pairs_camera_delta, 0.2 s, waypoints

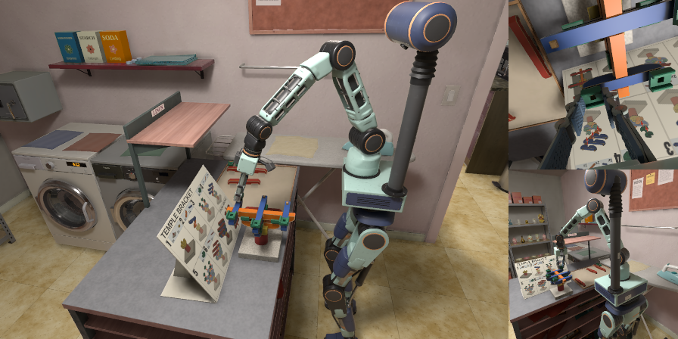R -57 90 1133, -26 81 53, -19 50 -85, 31. Base. Camera 844, -3 -87 -50

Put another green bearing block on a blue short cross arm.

position x=+0 y=+0 z=+0 grip=-9 | base forward=+0 left=+0 turn_left=+0.0
